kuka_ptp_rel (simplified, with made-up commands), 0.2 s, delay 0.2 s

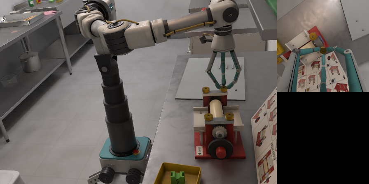R joints 93 57 -83 68 -93 98 160, 606 -409 182, 0 0 -100, 86 52 0, 25, tips 0 -18 199, 16 11 200, -15 12 199. Torso joints 386. Base. Camera 590 -1459 727, -26 85 -46, 97 22 -13

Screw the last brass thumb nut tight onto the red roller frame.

PTP_REL {A1 1.61, A2 4.95, A3 1.19, A4 5.72, A5 0.85, A6 2.82, A7 -15.27}
GRIP(55.1)
SET_thumb({thumb_x 0.0, thumb_y -12.3, thumb_z 0.1})
SET_index({index_x 10.3, index_y 4.9, index_z -1.0})
SET_middle({middle_x -10.7, middle_y 4.7, middle_z 0.0})
